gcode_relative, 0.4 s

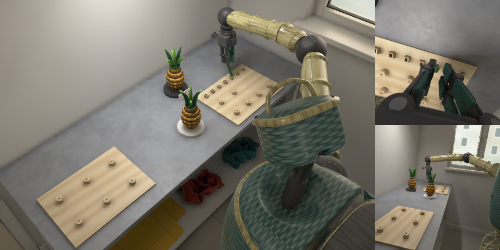R 848 -637 898, -13 0 -99, 8 -100 -1, 18. Base. Camera -132 499 1997, 51 -45 -73, -66 -75 -1

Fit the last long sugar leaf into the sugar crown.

G91 G1 X-0.4 Y-0.1 Z-13.8 A-0.3 B0.3 C0.5 S26.0
